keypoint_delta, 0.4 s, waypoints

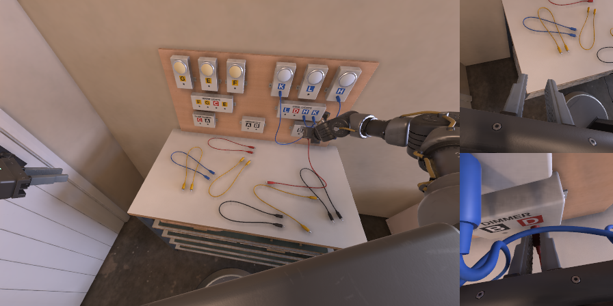R 408 627 645, 9 77 64, 99 1 -15, 11. L -478 410 266, 39 74 55, 82 0 -58, 25. Base. Head -13 50. Camera 748, 0 76 65, 100 0 0

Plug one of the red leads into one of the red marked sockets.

R499502502513499500491498503 L501501505499501500499501500 B500500501
